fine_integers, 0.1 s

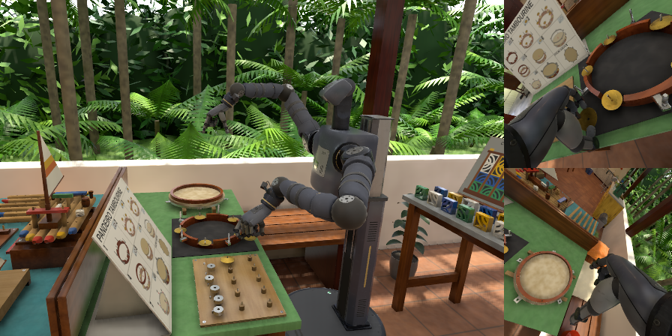R 549 -307 327, 0 0 -100, 100 0 0, 69, tips 15 -11 123, 15 102 125, 6 44 75, -10 40 68, -21 39 61. L 457 229 24, 2 1 -100, -97 -23 -3, 23, tips 17 -20 107, 17 -72 108, 7 -44 67, -10 -42 59, -21 -40 54. Base. Camera 652 1300 581, -17 -95 -26, -99 17 4
54886,-30744,32731,-22207,-22220,9,6927,1521,-1119,12333,1509,10241,12455,602,4374,7524,-993,3984,6839,-2145,3854,6071,45711,22939,2373,-24514,19321,-237,2313,1655,-2003,10689,1669,-7243,10765,660,-4389,6672,-964,-4178,5923,-2126,-4007,5374,0,0,0

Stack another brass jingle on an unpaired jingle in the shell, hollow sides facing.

53276,-30860,31421,-21877,-22082,-629,4984,1521,181,12433,1509,8741,12055,611,4380,7464,-972,3979,6614,-2134,3862,5920,45724,22944,4158,-24513,19317,-237,831,1652,-2403,10572,1747,-6687,10600,660,-4451,6677,-985,-4112,5877,-2085,-4009,5379,-1,1,-2
